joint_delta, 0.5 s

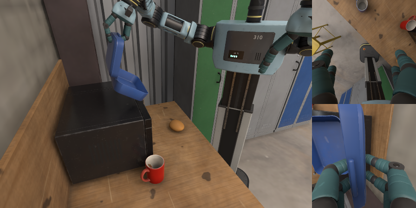R joints 132 59 -105 85 -102 100 -117, 543 -442 553, 39 -39 -83, 59 -59 55, 0, tips 19 -10 128, 19 6 127, -19 6 127, -19 -9 128. L joints 131 9 -127 48 -42 100 -61, 559 127 522, 0 0 -100, 0 -100 0, 112, tips 19 66 131, 19 -66 131, -19 -66 131, -19 66 131. Torso joints 875. Camera 1085 33 675, -76 -42 -49, -47 88 -3

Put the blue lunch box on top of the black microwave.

R465558491438451417395500t500512494i500483491m500482490r500523486 L501503500503500499500500
